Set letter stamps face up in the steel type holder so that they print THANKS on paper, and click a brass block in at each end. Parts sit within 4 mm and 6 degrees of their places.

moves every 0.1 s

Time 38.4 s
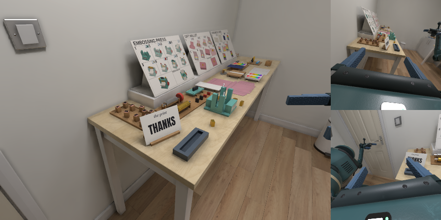C529 R563540316402509515516502599110e607600269 L412555299565509576576502435110e398612219

hold
R500498500 L500498500
R500492500e500492500 L500492500e500492500
R500484500e499484500 L500484500e501483500
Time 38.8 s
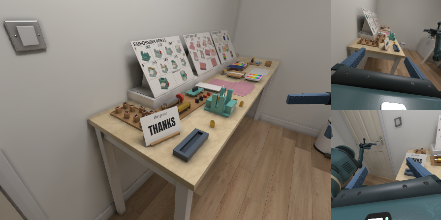C529 R563540316402509515516502599110e607600270 L412555299565509576576502435110e397612219

R500478500e500478500 L500478500e500478500
R500474500e503475502 L500474500e496476502
R500476500e502477501 L500476500e497478501
R500479500e500479500 L500479500e499479500
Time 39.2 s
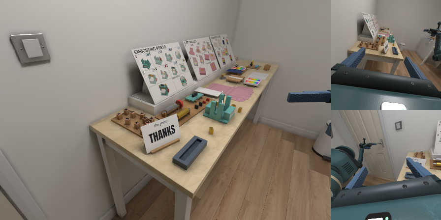C529 R563539316402509515516502599110e608600270 L412554299565509576576502435110e397612219

R500479500e500480500 L500479500e500479500
R500479500e500480500 L500479500e500480500
R500480500e500480500 L500480500e501480500
R500481500e499481499 L500481500e501481500
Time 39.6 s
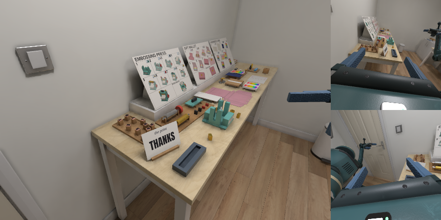C529 R563539316402509515516502599110e608599270 L412554299565509576576502435110e396612219

R500485500e498483498 L500485500e504483498
R500492500e497490497 L500492500e505488497
Le503496499
R500500500
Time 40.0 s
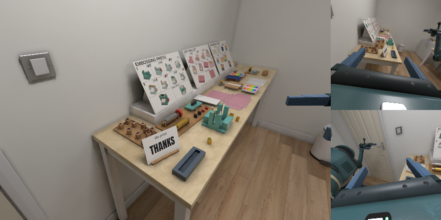C529 R563541316402509515516502599110e607600269 L412556299565509576576502435110e398612219

hold
hold
hold
B504502503
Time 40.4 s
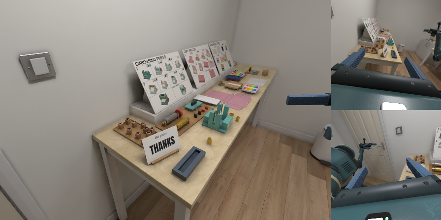C529 R563540316402509515516502599110e607600269 L412555299565509576576502435110e398612219

B513507510
B525515520
B537522530
B545527536
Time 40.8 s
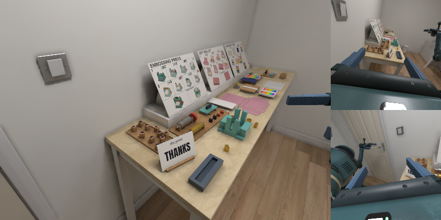C529 R563540316402509516516502599110e609600266 L412555299564509576576502435110e400612218

B549530539
B550530540
B548529538
B541525533
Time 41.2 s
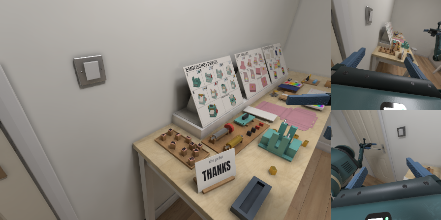C529 R563540316402509515516502599110e609599265 L412555299565509576576502435110e400611217

B531519526
B520512517
hold
hold
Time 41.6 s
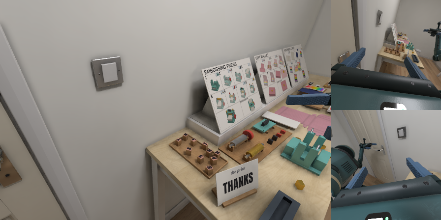C529 R563540316402509515516502599110e607599269 L412555299565509576576502435110e398611218

hold
hold
hold
hold
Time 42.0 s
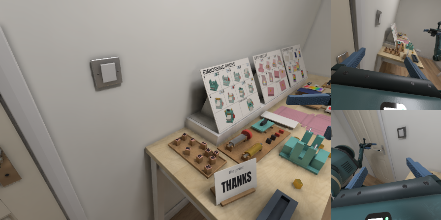C529 R563540316402509515516502599110e607600269 L412555299565509576576502435110e398612219

hold
hold
R499507507499502497460
R498516514498504494460
R497525523497507491460
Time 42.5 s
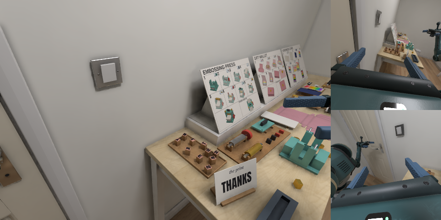C529 R562544319403513518519502598099e607599269 L412555299565509576576502435110e398612219

R496533530495509487460
R496536533494510486460
R497537534494510486460
R498537534494510486468
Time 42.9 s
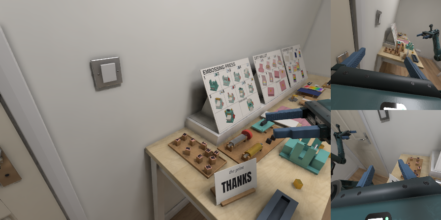C529 R560559333411534529533505594063e610597268 L412555299565509576576502435110e398612219

R497536533494510486500
R497536533494511486500
R498537533494511486500e503491510
R498536533493510486500e500491514
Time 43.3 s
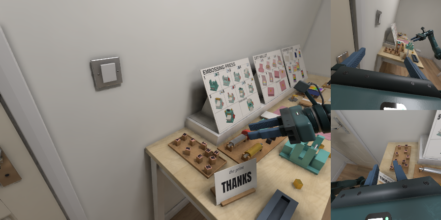C529 R559575348425554537548506588040e612593270 L412555299565509576576502435110e398612219

R498536533493510486500e498491518
R498536533493510486500
R498536532492510487500
R498536532492510487500
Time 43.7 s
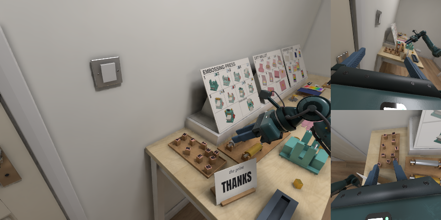C529 R558591362444573539561504579040e610589279 L412555299565509576576502435110e398611219

R499537531492510487500
R499537528492510487500
R499535523493509488500
R499528515495506492500
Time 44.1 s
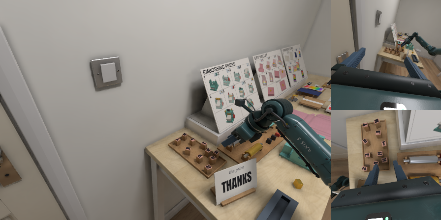C529 R557607374464586536571501570040e603588290 L412555299565509576576502435110e398611219

R499519508497503496500e489505506
R499509503
hold
R500500500
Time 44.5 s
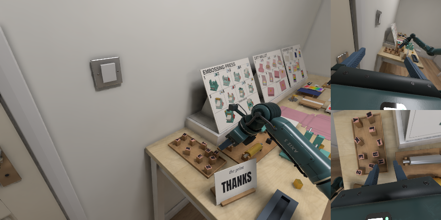C529 R557613376468588534573500568040e600590291 L412555299565509576576502435110e398612219

hold
R500500500500500500485
R498501500
R496502500
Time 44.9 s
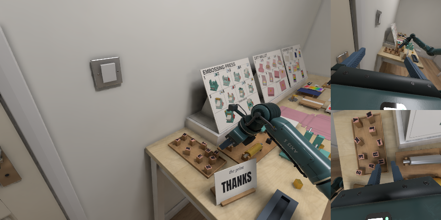C529 R557613376468588534573500568025e600590291 L412555299565509576576502435110e398612219

R495503500
R495504500
R496504500
R496504500
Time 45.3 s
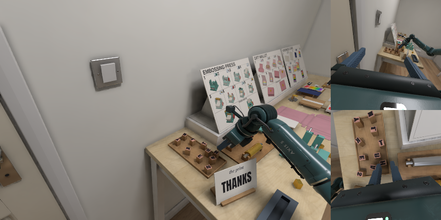C529 R555615376468588534573500568025e599591291 L412555299565509576576502435110e398612219

R496503500
R496504500
R496504500
R496505500
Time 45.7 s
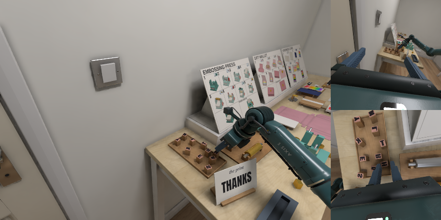C529 R553616376468588534573500568025e598592291 L412555299565509576576502435110e398612219

R497505500
R497505499
R497505499
R497505500
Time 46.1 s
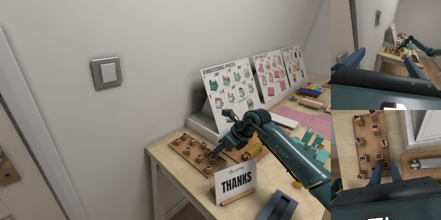C529 R552618376468588534573500568025e597593291 L412555299565509576576502435110e398612219

R498505500
R499505500
R499505500
R499505500
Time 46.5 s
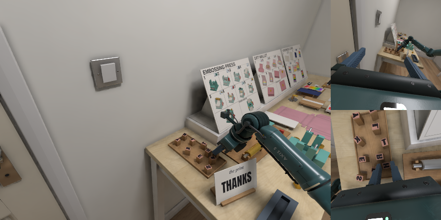C529 R551621376468588534573500568025e597593291 L412555299565509576576502435110e398612219

R500506500
R500506500
R500507500
R500498500
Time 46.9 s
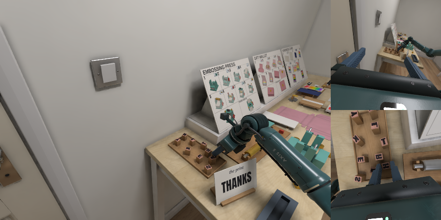C529 R551623376468588534573500568025e597594290 L412555299565509576576502435110e398612219

hold
hold
hold
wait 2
R500488500
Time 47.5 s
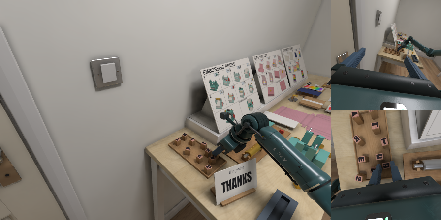C529 R551621376468588534573500568025e597594291 L412555299565509576576502435110e398612219

R500477500
R500482500
hold
hold
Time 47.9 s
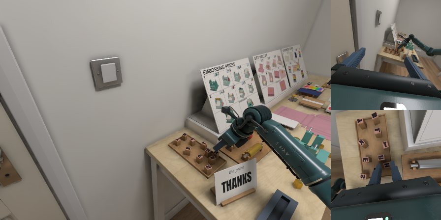C529 R551615376468588534573500568025e597591292 L412555299565509576576502435110e398612219

hold
R500502500
R500505500
R501507500
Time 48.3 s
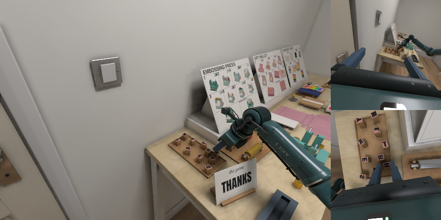C529 R551617376468588534573500568025e597592292 L412555299565509576576502435110e398612219

R501506501
R500505501
R499506500
R500506500
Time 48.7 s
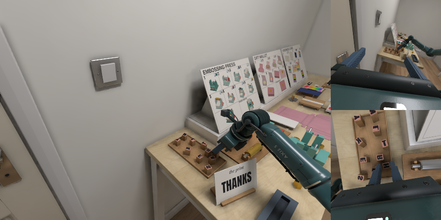C529 R551619376468588534573500568025e597592291 L412555299565509576576502435110e398612219

R501506500
R500506500
R500506500
R500505500
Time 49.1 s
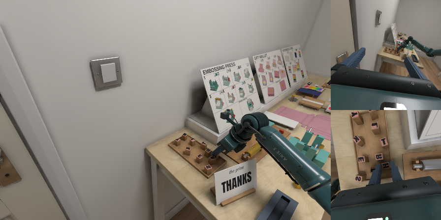C529 R551622376468588534573500568025e597593291 L412555299565509576576502435110e398612219

R500505500
R500505500
R500506500
R500506500
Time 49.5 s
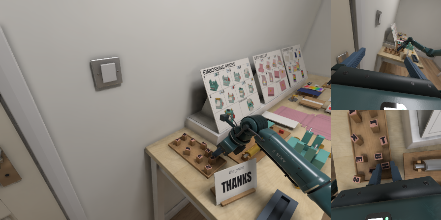C529 R551624376468588534573500568025e597594290 L412555299565509576576502435110e398612219

R500504500
R500502500
hold
hold
R500500500500500500487
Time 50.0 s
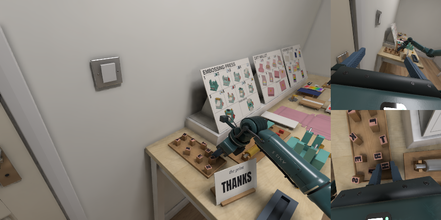C529 R551625376468588534573500568025e597594290 L412555299565509576576502435110e398612219

hold
hold
hold
R500499500
R501492500
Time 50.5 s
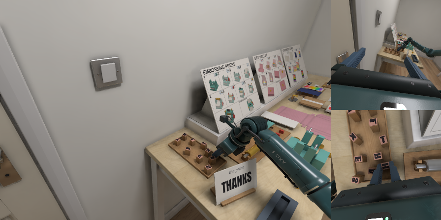C529 R551625376468588534573500568021e597594290 L412555299565509576576502435110e398612219

R501481500500501500500
R503469499500505500500
R505461499500510500500e502492506
R508462498500514500500
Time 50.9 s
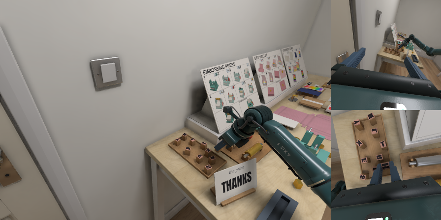C529 R552612376471588537578500562021e598591292 L412555299565509576576502435110e398611219

R511467497500517500500
R517474495500518500500
R522479492500518500500
R526486490500518500500
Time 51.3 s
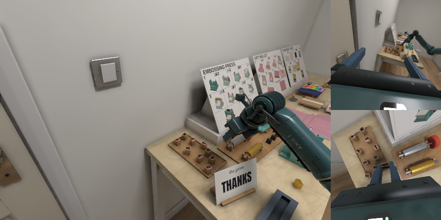C529 R560600374482588543592500539021e602588291 L412555299565509576576502435110e398611219

R529493489500518500500
R530500487500517500500
R530504486500517500500e512502482
R529506485500518500500
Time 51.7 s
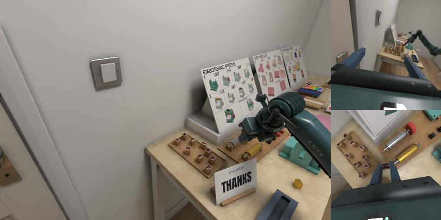C529 R573599368493588547599501513021e608588284 L412555299565509576576502435110e398612219

R527506482500518499500
R524507479499518499500
R521507476499518500500
R517507473500518500500e515495478
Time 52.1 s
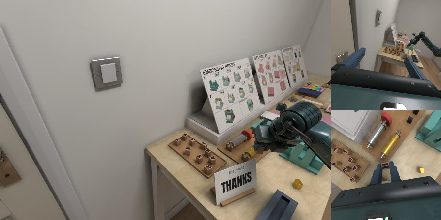C529 R584602359507588547599500485021e613588275 L412556299565509576576502435110e398612219

R512508471500518500500e517490478
R508507470500518500500e517486481
R505507469500518500500e517481483
R501507468499517500500e516477487
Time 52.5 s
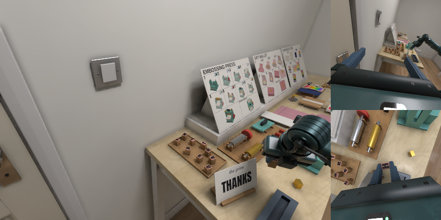C529 R588605346519588544591500459021e621582266 L412555299565509576576502435110e398611219

R499507468499517500500e513476491
R498508468500518500500e511477493
R498509469500518500500e508483495
R499511470499518500500e506487497
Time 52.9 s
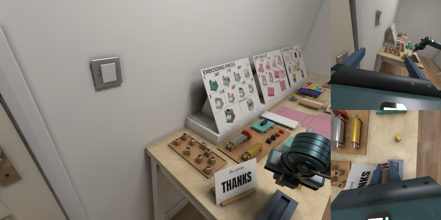C529 R587609332530588537577500436021e626572262 L412555299565509576576502435110e398612219

R499513473499517501500e503493498
R499513480500512501500e499500498
R499513488500507500500e499505497
R500509495
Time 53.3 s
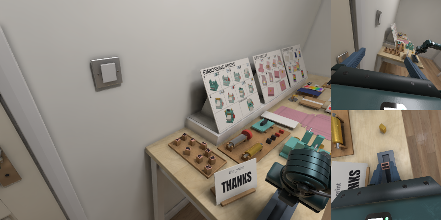C529 R586615323536588530564500423021e627571261 L412555299565509576576502435110e398612219

hold
R500500500
hold
hold
R499500501500501500500
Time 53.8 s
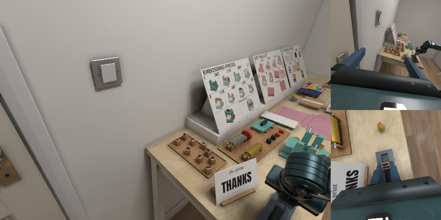C529 R586616322536588530563500422021e627572261 L412555299565509576576502435110e398612219

R498501501e499502503
R498502501500501500500e500498504
Re501495503
R500503500
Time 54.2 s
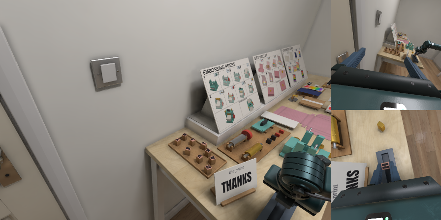C529 R586616323537588529562500422021e626571262 L412555299565509576576502435110e398612219

R500505500
R500506499
R500505499
R500505500
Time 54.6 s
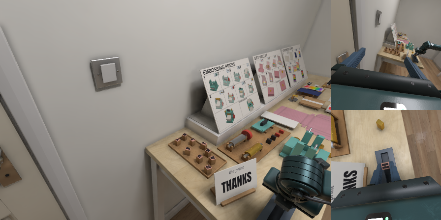C529 R586619323537588529562500422021e626572262 L412555299565509576576502435110e398612219

R500506500
R500506500
R500505500
R500505500
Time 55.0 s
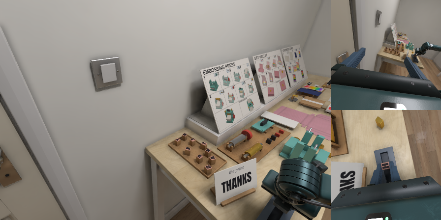C529 R586621323537588529562500422021e626573262 L412555299565509576576502435110e398612219

R500506500
R500506500
R500506500
R500505500
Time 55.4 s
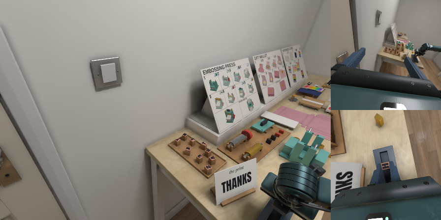C529 R586624323537588529562500422021e626574261 L412555299565509576576502435110e398612219

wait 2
R500502500
R500504500
R500500500
hold
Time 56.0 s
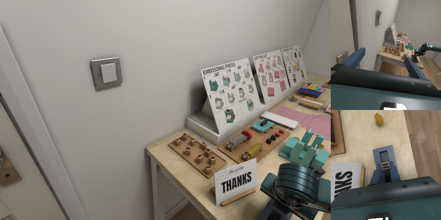C529 R586624323537588529562500422021e626574261 L412555299565509576576502435110e398612219

hold
hold
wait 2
R500500500500500500514
R500500500500500500509
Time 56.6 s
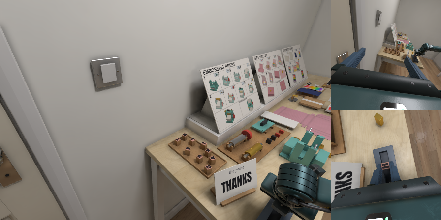C529 R586624323537588529562500422025e626574261 L412555299565509576576502435110e398612219

hold
hold
hold
R500494500
R500484500
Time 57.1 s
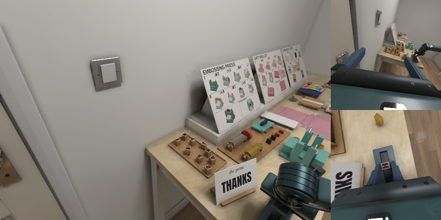C529 R586623323537588529562500422030e626573261 L412555299565509576576502435110e398612219

R499470503500499500500
R499458507500499500510e502485511
R499455515500498500500e498490517
R498459526e493497525
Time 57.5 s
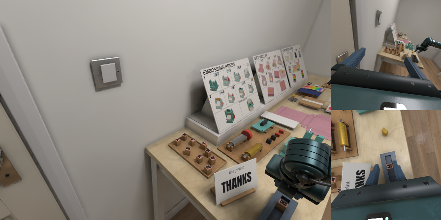C529 R586606326536588530564500423040e626569266 L412555299565509576576502435110e398612219

R497471537499498500500e488502532
R497485546500498500500e485502534
R495497550500498500500e483503533
R493505551501498500500e481502532
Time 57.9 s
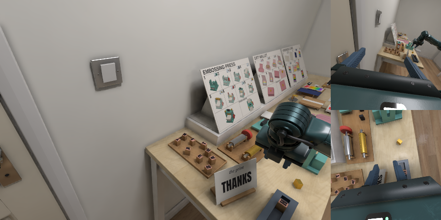C529 R584598345535589530566499425040e620569281 L412555299565509576576502435110e398612219

R489509550501498500500e478505531
R484511549501497500500e473508532
R477512545e471504532
R470512542501498500500e468502532
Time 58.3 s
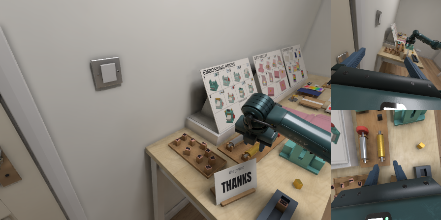C529 R577603365534589531568499427040e608571295 L412555299565509576576502435110e398612219

R464511537501497500500e466501530
R459512532e465498528
R457512528501498500500e463498526
R455512526501498500500
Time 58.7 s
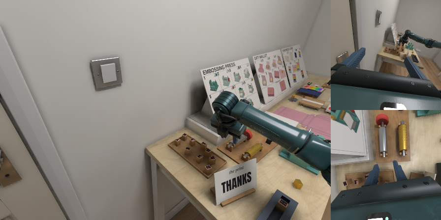C529 R560607380533589532570499429040e592571308 L412555299565509576576502435110e398612219

R455515523501497500500
R458518520
R468519515501498500500
R481518509
